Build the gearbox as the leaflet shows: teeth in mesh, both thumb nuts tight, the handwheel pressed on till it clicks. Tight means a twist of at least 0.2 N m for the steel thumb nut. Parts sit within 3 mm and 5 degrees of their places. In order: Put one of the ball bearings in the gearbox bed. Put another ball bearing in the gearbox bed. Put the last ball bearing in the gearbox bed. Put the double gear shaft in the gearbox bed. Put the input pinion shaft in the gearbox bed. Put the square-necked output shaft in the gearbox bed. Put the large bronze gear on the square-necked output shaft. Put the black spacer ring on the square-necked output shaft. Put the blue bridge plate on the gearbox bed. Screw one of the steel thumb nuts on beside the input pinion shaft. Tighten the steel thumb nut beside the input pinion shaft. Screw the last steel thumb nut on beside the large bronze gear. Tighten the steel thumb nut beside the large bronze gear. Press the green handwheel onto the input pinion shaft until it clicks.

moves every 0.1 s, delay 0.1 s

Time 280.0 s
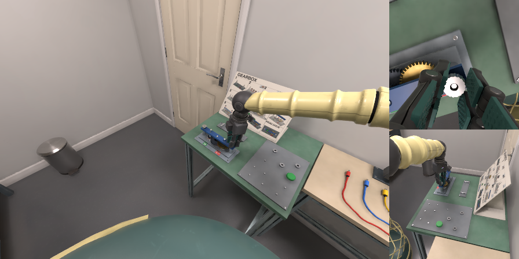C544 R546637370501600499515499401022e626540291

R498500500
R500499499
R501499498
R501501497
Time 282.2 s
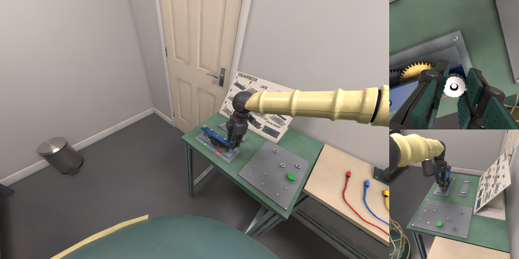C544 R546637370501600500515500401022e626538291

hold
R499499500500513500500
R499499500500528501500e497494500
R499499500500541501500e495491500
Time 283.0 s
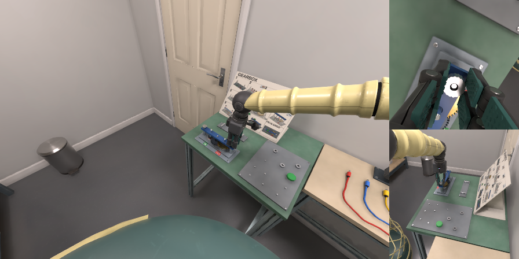C544 R546637370501600499427500431022e621530291

R499499499500552501500e490485500
R499499499499553501500
R498499499499553501500e487481500
R498499500500552501500
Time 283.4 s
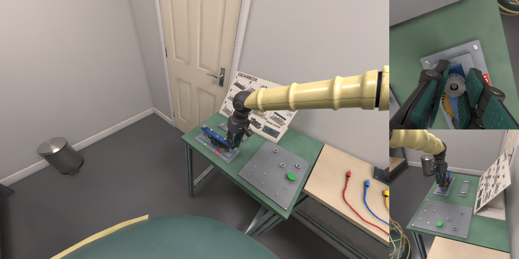C544 R546638370500600499400500504022e616522291

R498499500500552501500e485481500
R498500500500553501500
R498500500500553501500e480478499
R498500500500552501500
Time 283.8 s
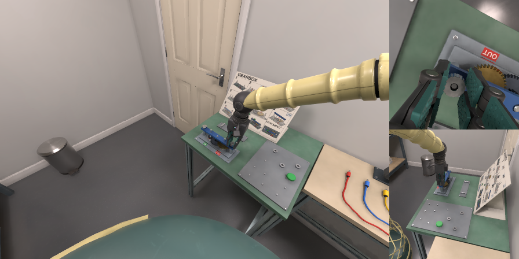C544 R546638370499600499432500574022e608513291

R498500500500552501500e476478499
R497500500500552501500
R497500500500552501500e470477500
R497500500500552501500e468478501
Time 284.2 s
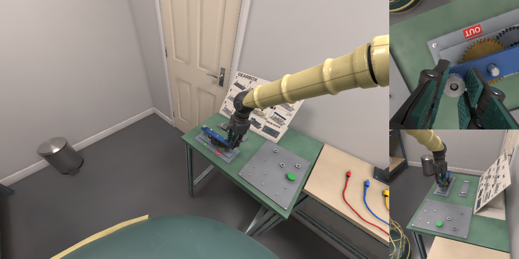C544 R546637370499600500504500600022e596502291

R497500500500549501500e468480501
R497500500500531500500
R497500500500511500500
hold
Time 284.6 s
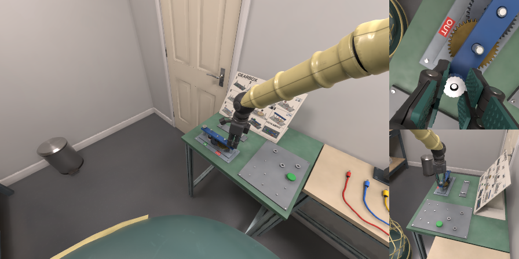C544 R546638370500600501550500587022e586497291

hold
R500500500500500500500
hold
hold
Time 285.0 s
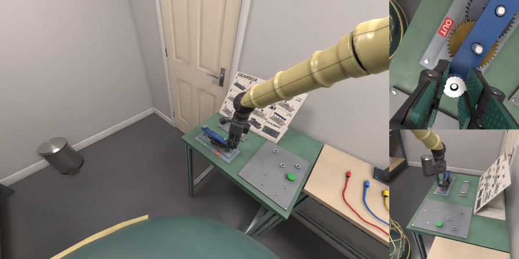C544 R547638370500600501550500586022e586497291

hold
R498500500500485500515
R497500500500470500511e522513500
R497500500500459501500
R500500500500452500500e534522499
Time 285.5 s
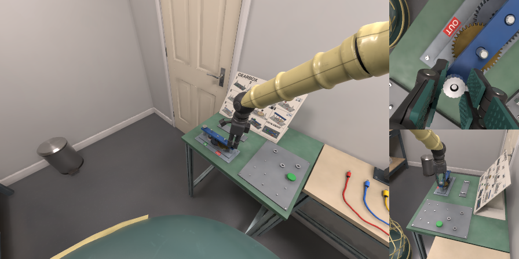C544 R546638370499600500523500597033e594501291

R501499500501449500500
R500500500500449500500e531524500
R499500500500449499500e528526501
R500501500500448499500
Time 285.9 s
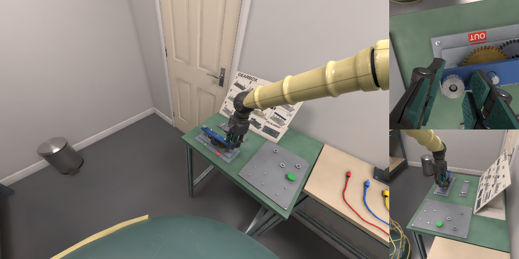C544 R546638370499600499450500586033e607512291

R500501500500448500500e522523500
R500500500500449500500e521523500
R500500500500449500500
R500500500500448500500e516521500
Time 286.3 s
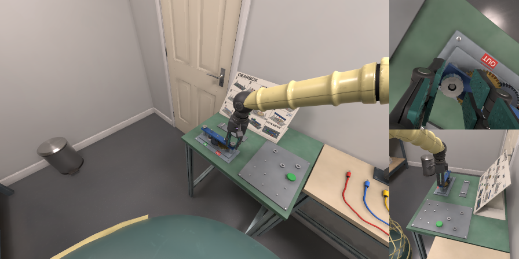C544 R546638370499600499403500526033e615521291

R500500500501448499500e515521500
R500500499501449499500
R500500499500449500500e511518500
R499500500500448500500e512520500
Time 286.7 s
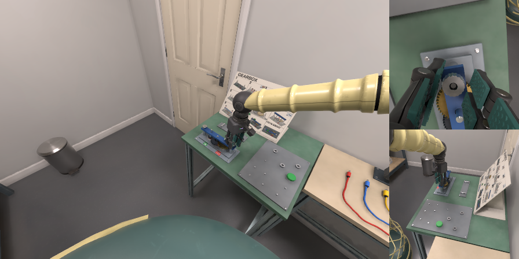C544 R546638370500600499413500451033e621529291

R500501500500448499500e511519500
R500500500500449499500
R500500500500449500500e508513499
R499500500501448500500e509516499
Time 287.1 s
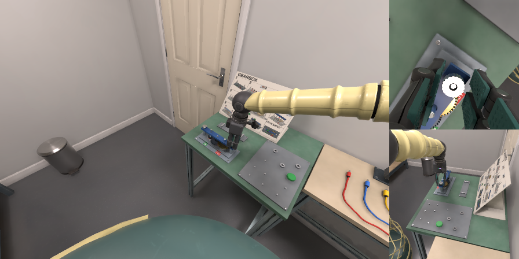C544 R546638370501600499473499404033e625536291

R500501500501448499500e508517500
R501500500500449499500
R500500500500449500500e506512499
R499499500500448500500e507514499
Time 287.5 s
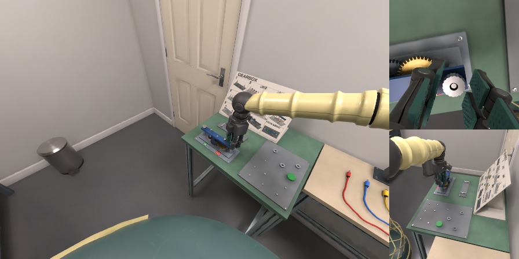C544 R546638370501600500548499412033e628542290

R500500500500448499500
R500500500500449500500e505511499
R499500500501449500500e507515498
R500501500501448500500
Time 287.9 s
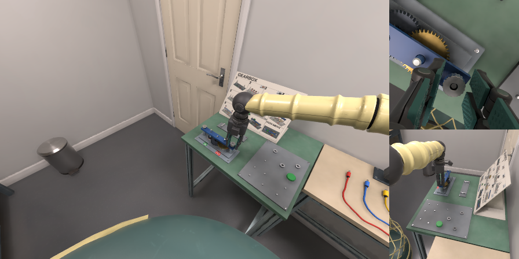C544 R546637370500600501596500471033e631548290

R501500500500448499500e504509499
R500499500500452499500e503510500
R499500500500470500500
hold
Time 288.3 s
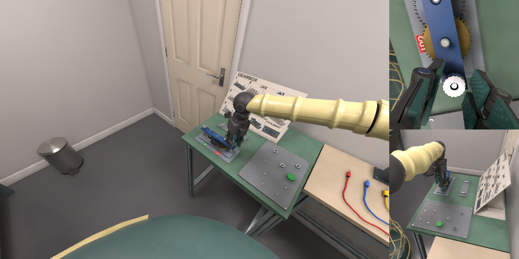C544 R546638370500600501591500541033e632551290

hold
R500500500500500500500
hold
hold
R499500500500514500467e498497501
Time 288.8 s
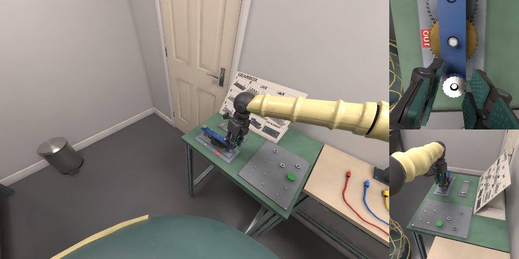C544 R546638370500600501589500545033e632551290

R499500500500529500500e498496501
R499499500500540500500
R499500500500547501500e496490501
R499500500500551501500e496491501
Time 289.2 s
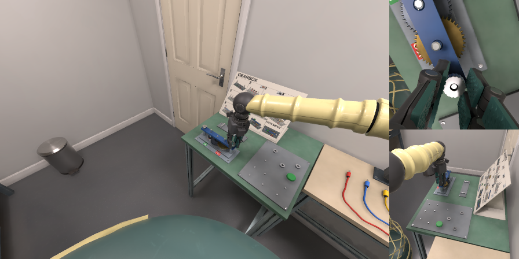C544 R546638370500600501600500491022e631548290

R499500500500552501500e496492501
R499500500500552501500
R499500500500552501500e494488501
R499500500500551501500e495490501
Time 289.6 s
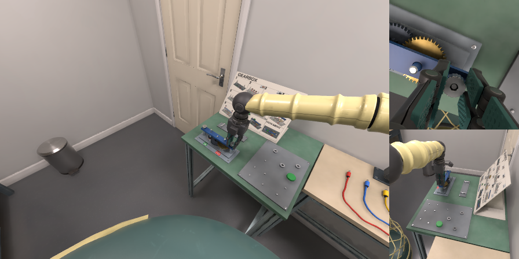C544 R546638370501600501564500423022e628543291

R499500500500551501500e495490501
R499500500500552501500e494489501
R499500500500552500500
R499500500500552500500e492486501
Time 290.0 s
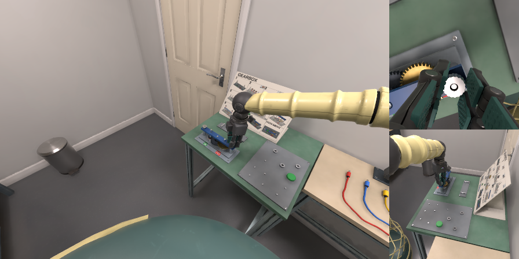C544 R546638370501600500492500400022e625537291

R499500500500551501500
R499500500500551501500e492486500
R499500500499552501500e491486501
R499500500499552501500e490485501
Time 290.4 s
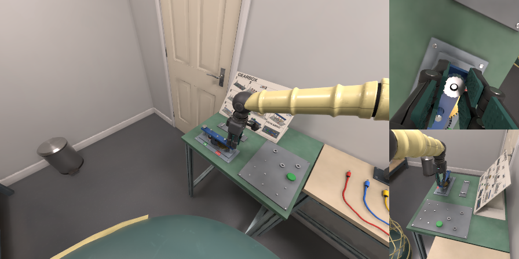C544 R546638370501600499424500435022e622531291

R499500500500552500500e490483500
R498500500500551500500
R498500500500551501500e487481500
R498500500500552501500e487481499
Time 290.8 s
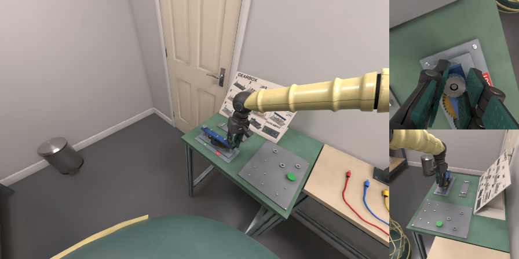C544 R546638370500600499400500506022e617523291

R498500500500552501500
R498500500500551501500e482479500
R498500500500551501500e482480500
R498500500500552501500e480479500
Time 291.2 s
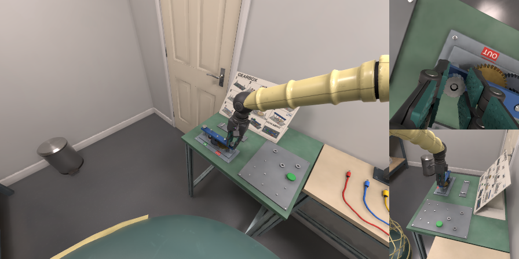C544 R546638370499600499433500575022e609514291

R498500500500552501500
R498500500500552501500e473477500
R497500500500551501500
R497500500500551501500e468478500
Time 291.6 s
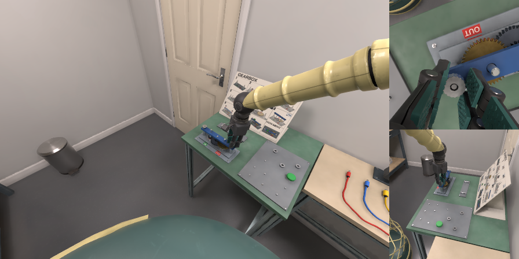C544 R546638370499600500505500600022e597504291

R497500500500548500500e468480501
R497500500500530500500
R498500500500511500500
hold
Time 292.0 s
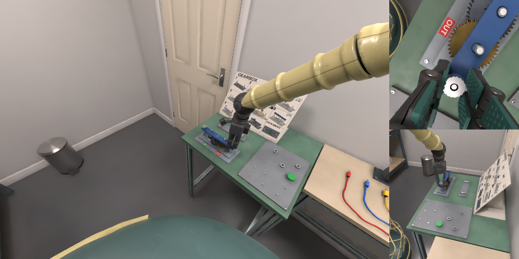C544 R546638370499600501550499587022e589498291

hold
R499500500500500500500
hold
hold
hold
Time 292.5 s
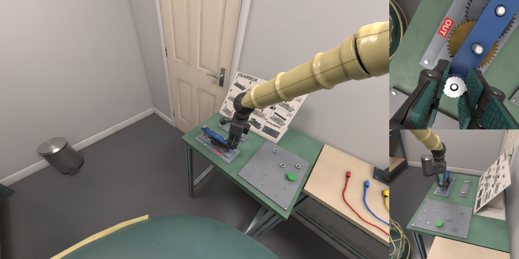C544 R546638370499600501550499586022e588498291

R498500500500485500515
R498500500500470500511e522513500
R499500500500459500500
R501500500500452500500e532523500
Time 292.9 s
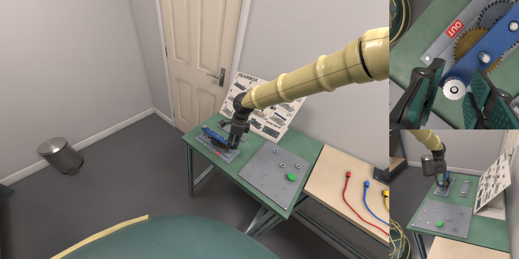C544 R546638370499600500515500599033e596503291

R500500500500449500500e532525500
R500500500500448499500e529525500
R500500500500448499500
R500500500500449500500e523524500
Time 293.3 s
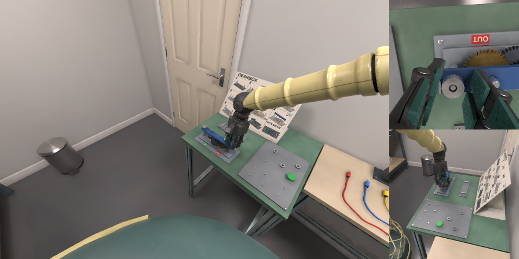C544 R546638370499600499441500581033e608513291

R500500500500449500500e523524499
R500501499500449500500
R500500500501449500500e517521500
R499500500501448499500e516522500
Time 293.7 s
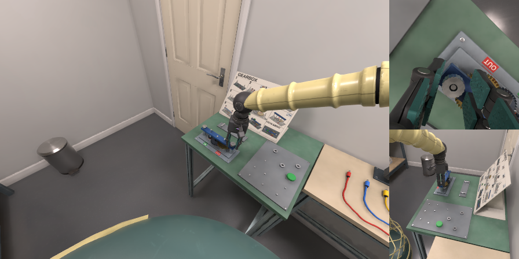C544 R546638370499600499401499517033e617523291

R500500499500448499500
R500500500500448499500e512519500
R500500500500449500500
R500501500500449500500e510517500
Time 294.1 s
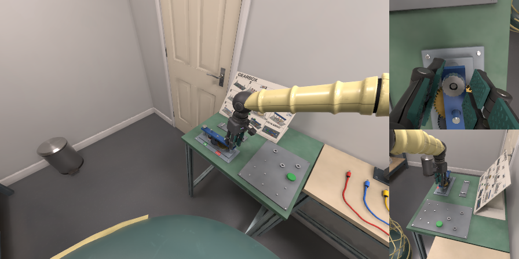C544 R546638370500600499418500442033e622531291

R500500500500448499500e509516500
R500500500500448499500
R499500500500449500500e508516500
R500500500500449500500
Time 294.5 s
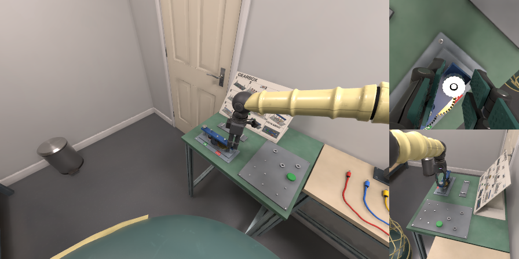C544 R546638370501600499482499402033e626538291

R500500500501448500500e507513499
R500500500501448500500e507514499
R500501499500449499500e507514499
R500500500500449499500
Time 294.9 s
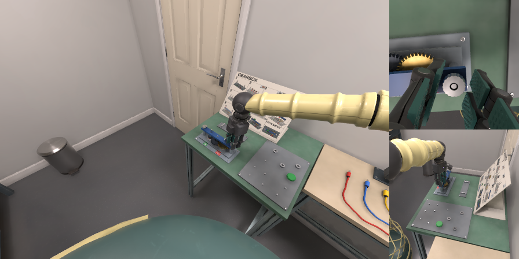C544 R546638370501600500556500417033e629544291

R499500500500448500500e505511499
R499499500501448500500e507514498
R500500500501449500500
R501500500500449499500e505511499
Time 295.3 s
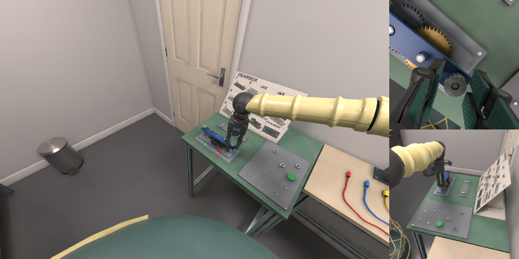C544 R546638370500600501598500481033e631548290

R500500501500448499500
R500500500500452500500e504511499
R500500500500470500500
R500500500500489500500
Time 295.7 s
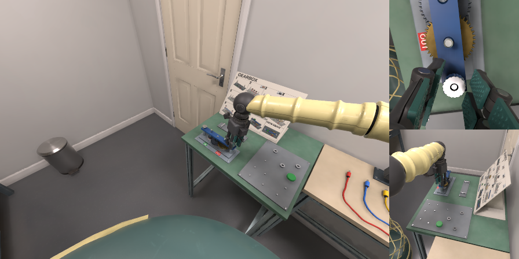C544 R546638370500600501590500543033e632552290

hold
hold
R500500499500514500467
R500500499500529500500e499496500
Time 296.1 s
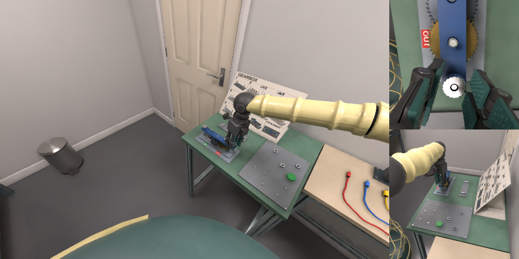C544 R546638370500600501593500538032e632551290

R499499500500540500500
R500500500500548500500e496491501
R500500500500551501500
R500500500500552501500e496491501
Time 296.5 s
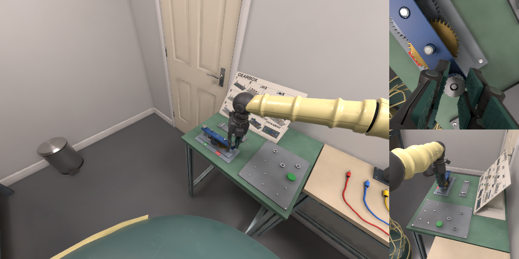C544 R546638370501600501596500472022e631547290

R500500500500552500500
R500500500500552501500e495490501
R499500500500552501500e495491501
R500500500500551501500e494488501
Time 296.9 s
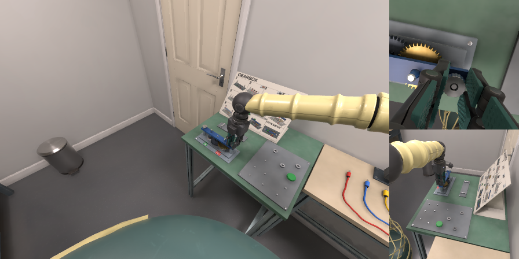C544 R546638370501600501548500412022e628543291

R499500500500551501500e494488501
R499500500500552501500e494488501
R499500500500552501500e493487501
R499500499500552501500e493487500
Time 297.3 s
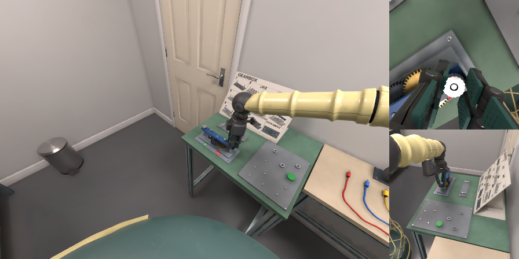C544 R546638370501600500473500404022e625537291

R499500499500551501500
R499500499499551501500e492485500
R499500499499552501500e492487501
R499500499499552501500e490485501
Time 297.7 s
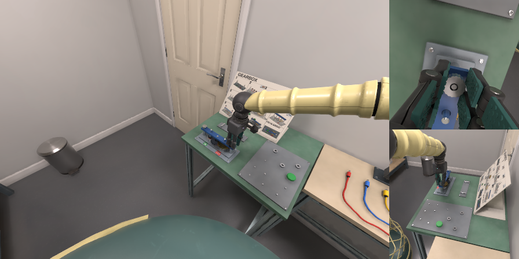C544 R546638370501600499413500451022e622530291

R499500500499552501500e489483500
R499500499499551501500e489484500
R498500499500551501500e488483500
R498500500500552501500
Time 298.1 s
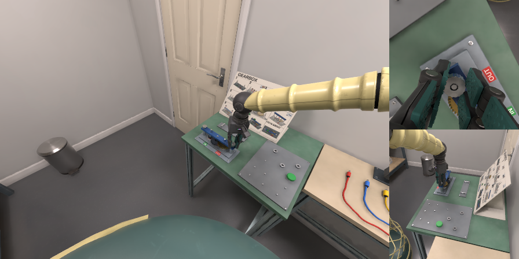C544 R546638370500600499403500526022e616522291

R498500500500552501500e484480500
R498500500500551501500
R498500500500551501500e481479500
R498500500500552501500
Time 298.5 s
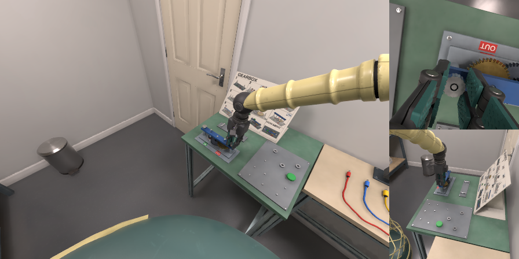C544 R546638370499600500449500586022e608513291

R498500500500552501500e475477500
R498500500500551501500
R498500500500551501500e470478500
R497500500500548501500
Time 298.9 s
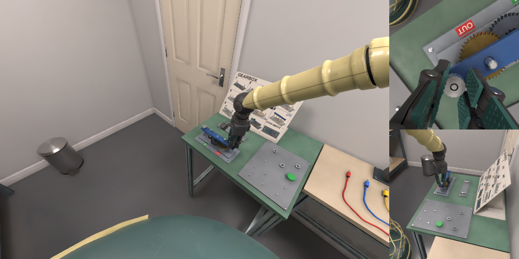C544 R546638370499600500524500597022e596503291

R498500500500530500500e480487500
R498500500500511500500
hold
hold
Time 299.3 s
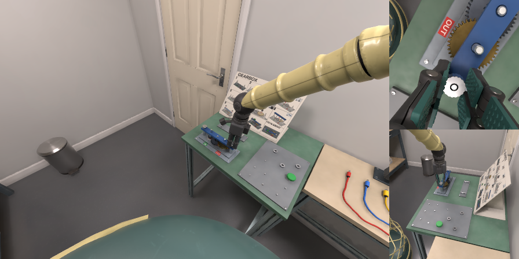C544 R546638370499600501550500587022e590499291

R498500500500486500514
R498500500500471500511e521514500
R499500500500459500500
R501500500501451500500e532523499
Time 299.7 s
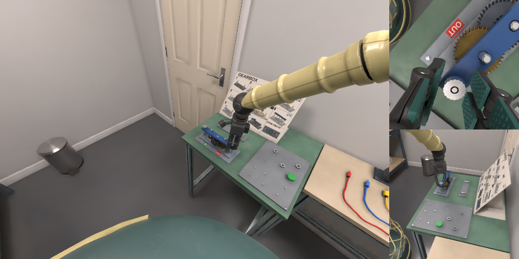C544 R546638370499600500515500599033e597504291

R500500500501448500500
R500500500500448500500e528526500
R500500500500449500500e526526500
R500501500500449500500e523525501
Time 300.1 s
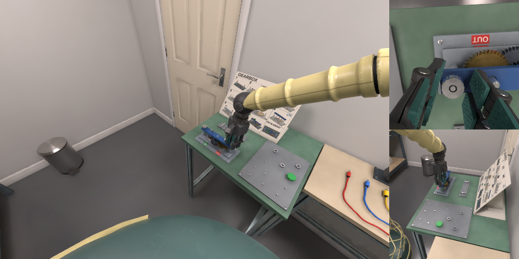C544 R546638370499600500441499581033e610515291

R500500500500449499500e519523501
R500500500500449499500
R499500500500448499500e515521500
R500500500500448500500
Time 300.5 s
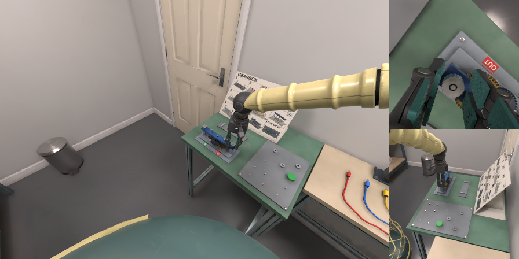C544 R546638370500600499401500516033e618524291

R501500500500449500500e513519500
R500500499501449500500e512518500
R499501499501448499500e511518500
R500501500500448499500
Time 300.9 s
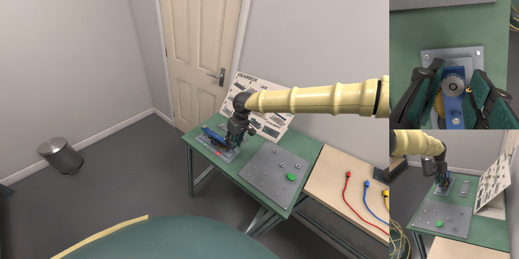C544 R546638370500600499418500442033e623532291

R500500500500448500500e508516500
R500500500500449500500e509516499
R500500500500449499500e507514500
R500500500501448499500e507512499
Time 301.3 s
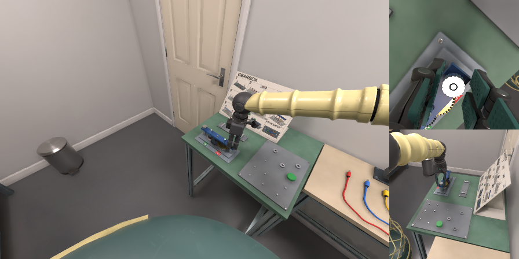C544 R546638370501600499482499402033e626539291

R499500500501448500500e507514499
R500500500500449500500e507514499
R500499500500449499500e506512499
R500500500500448499500
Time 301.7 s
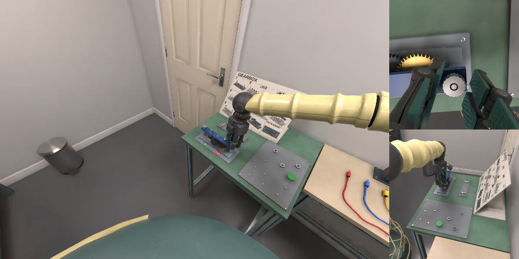C544 R546638370501600500556500417033e629544291

R499501500500448500500e505511499
R500500500500449500500e506513499
R500501500500449500500e505512499
R500500500501448500500e504510499
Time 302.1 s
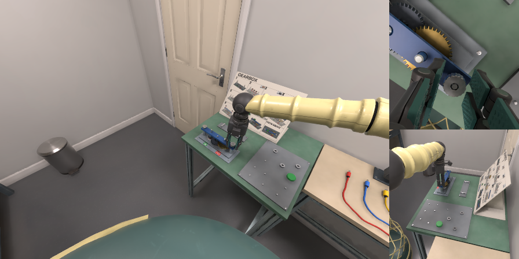C544 R546639370500600501598500480033e631549290

R500499500501448500500e504511499
R500500500500452499500e504510499
R500501500500470499500
R499500500500489500500
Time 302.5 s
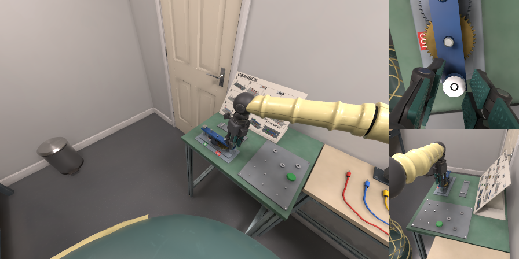C544 R546639370500600501590500544033e632553290

R499499500
hold
R500500500500503500467
R500500500500514500500
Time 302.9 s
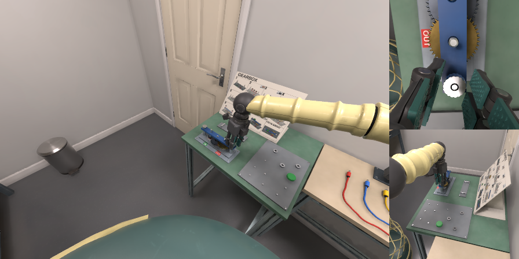C544 R546638370500600501590500544033e632553290

R500500500500527500500e499495500
R499499500500539500500e498496501
R499499500500548500500
R500499500500551500500e495488501
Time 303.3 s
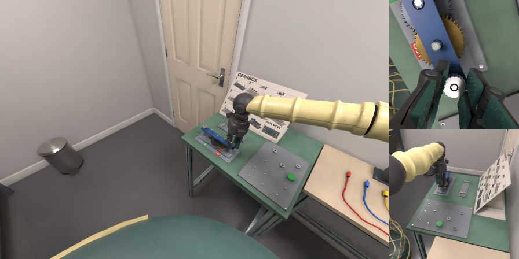C544 R546639370501600501600500491022e631550290

R500499500500552501500e497491500
R500499500500552501500e495489501
R500499500500552501500e495489501
R499499500500552500500e495490501
